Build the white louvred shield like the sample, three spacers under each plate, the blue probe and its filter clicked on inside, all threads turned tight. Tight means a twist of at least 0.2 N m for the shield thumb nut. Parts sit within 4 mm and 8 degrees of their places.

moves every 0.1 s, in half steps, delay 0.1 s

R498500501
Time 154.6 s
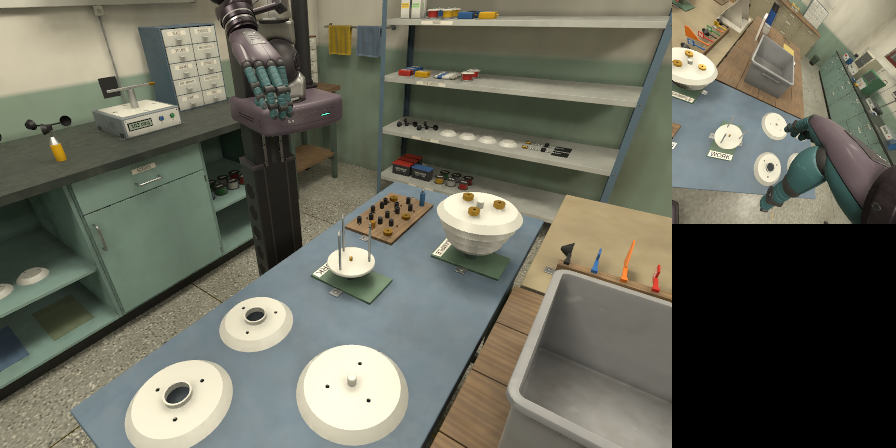C532 R468544434500600500559500419096t515488623i521606624m504606625r487607622l472604602e457451531

B501497500
B502490500
B504480500
B506470500
B508460500
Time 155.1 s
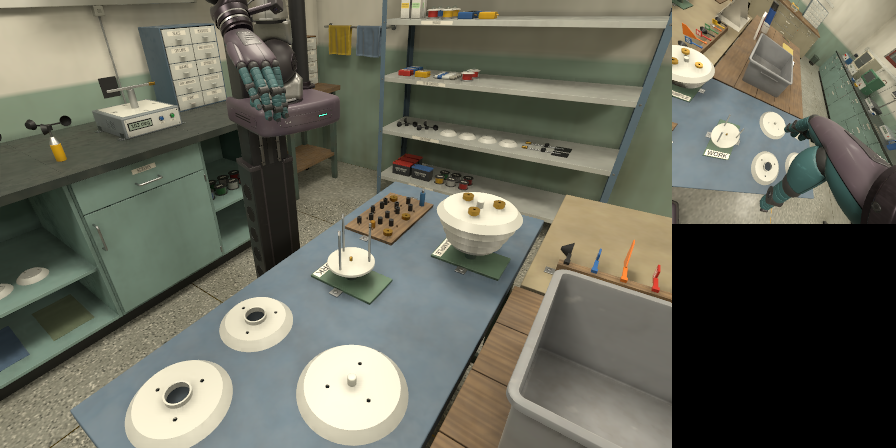C532 R464544431500600500559500419096t515488623i521606624m504606625r487607622l472604602e455451529

R496500498 B510452499
B511445499
B512439499
B513434500
B514431500
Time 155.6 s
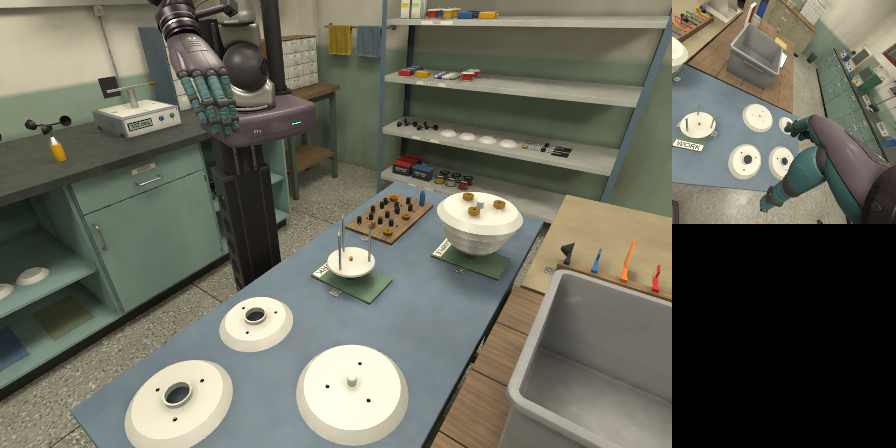C532 R445544410500600500559500419096t515488623i521606624m504606625r487607622l472604602e437451510

B514430500
B514430499
B514432499
B514435499
B512439500
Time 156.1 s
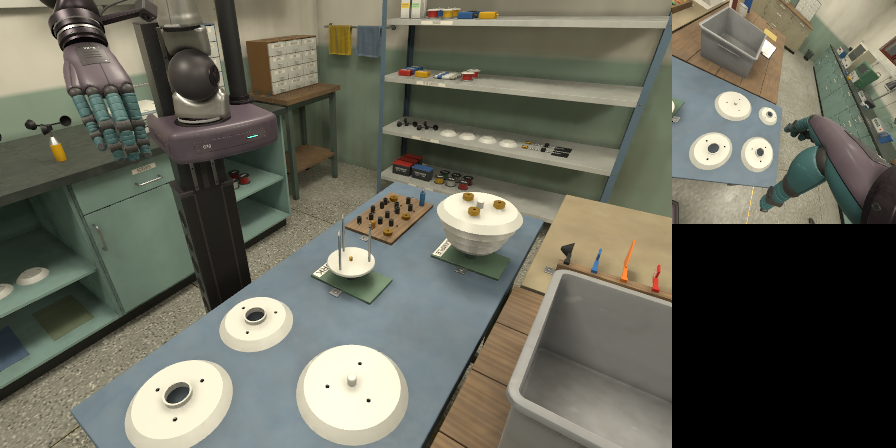C532 R419544383500600500558500419096t515488623i521606624m504606625r487607622l472604602e412451483

B511445500
B509452500
B508461499
B506470499
B505480500
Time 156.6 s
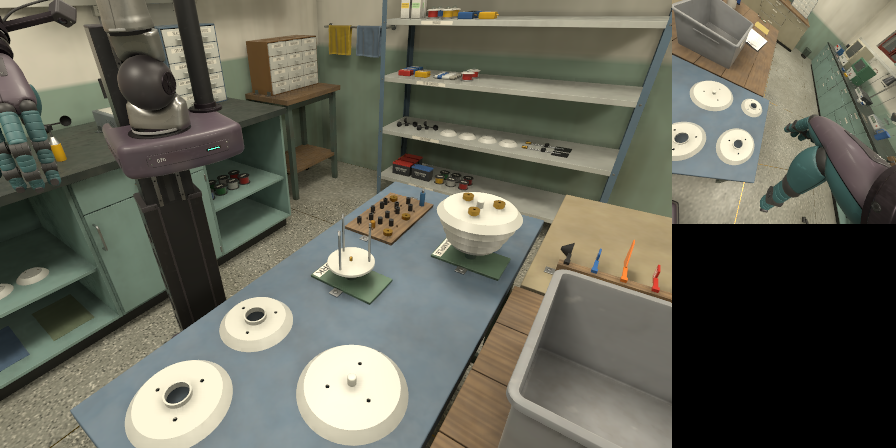C532 R401545363500600500558500419096t515488623i521606624m504606625r487607622l472604602e393451462

B502490500
hold
hold
hold
hold
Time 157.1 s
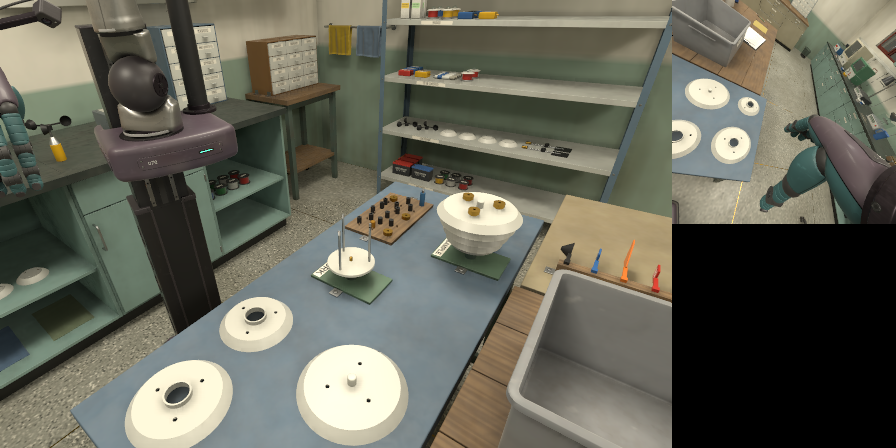C532 R399544361500600500558500419096t515488623i521606624m504606625r487607622l472604602e390451458

hold
hold
Ri499500500m500490500r500497501
Ri497500500m500466493r500476499l501488505
Ri495500500m501446471r501442481l504457504
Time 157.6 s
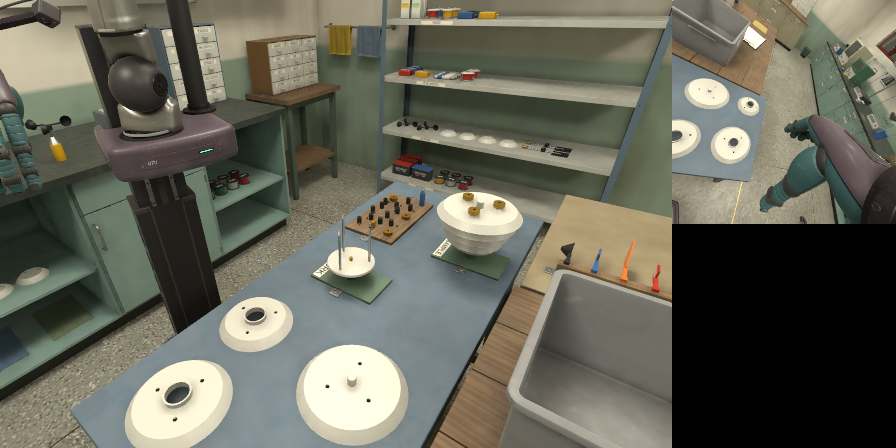C532 R399544361500600500558500419096t515488623i520606624m504599625r487604622l472604603e390451458

Ri495500500m502452457r502441455l507438480
Rm501475463r502465451l505452456
Rr501491469l502480458
Rm501498493l501498479
Rm501500495
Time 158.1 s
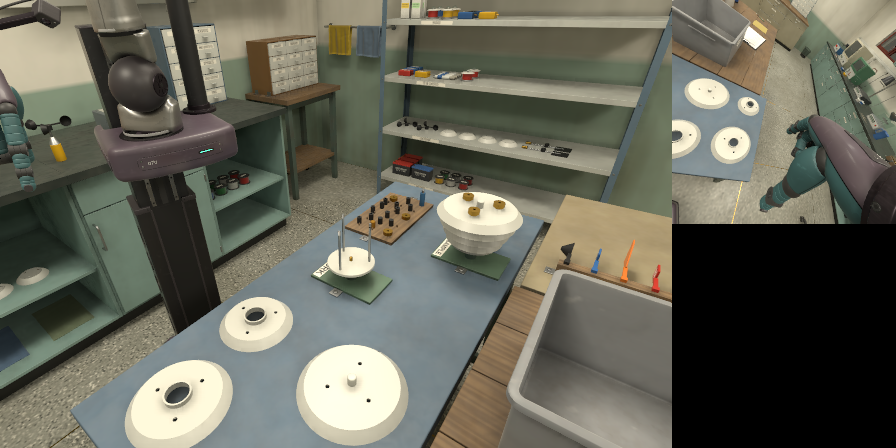C532 R399544361500600500558500419072t515488623i515605624m506544579r489540571l478538565e390451458

Rr501500498l501500498
Rr501500498
R501500502r500500498l500500498
R509500499500498500500r500500498
R519500496502496499500l500501499
R531500494502494496500
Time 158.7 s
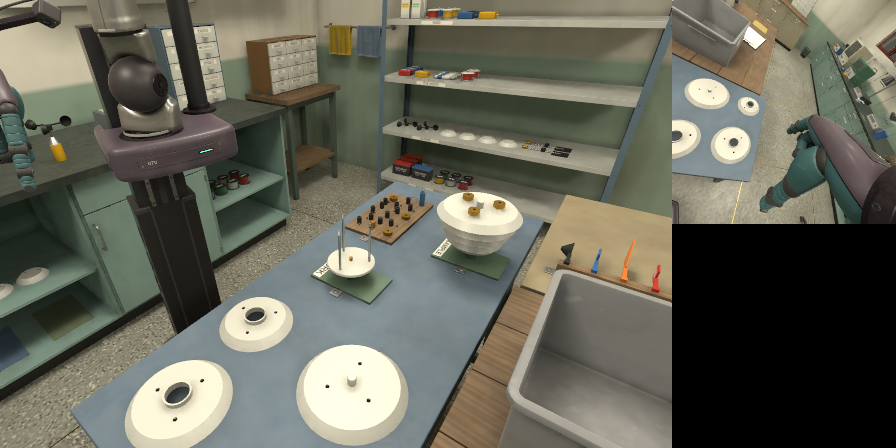C532 R399544361500600500558500419072t515488623i515605624m507544575r490540568l479538561e390451458

R543502491502494496500l500501499
R557504490504492495500r500500499
R572504489504490495500
R586506490506488494500e509504467
R599508492506486494500e516506463
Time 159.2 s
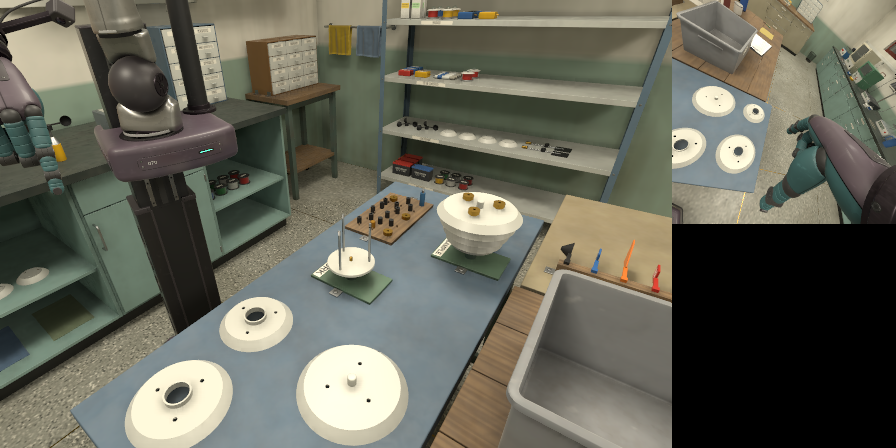C532 R409545359502600502563500422072t515488623i515605624m507544575r490540566l479539559e389451454

R613510495508484493500e521506460
R626512502509482492500e525508458
R637512509509480492500e529510458
R647514519509480492500e536512459
R659516531510478494500e543512459
